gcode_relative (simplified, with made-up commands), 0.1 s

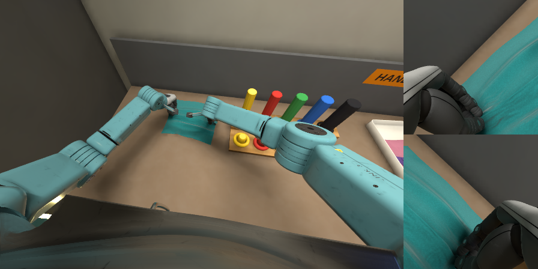R 576 35 828, 1 0 -100, 100 -6 1, 0, tips 15 32 124, 21 45 124, 4 45 124. L 591 223 833, 2 -1 -100, -100 6 -2, 0, tips 16 -38 123, 20 -53 125, 4 -54 124. Base. Head 9 57. Camera 117 10 1412, 53 8 -84, 15 -99 0

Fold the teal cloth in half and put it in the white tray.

T1 G91 G1 X-1.0 Y0.2 Z2.0
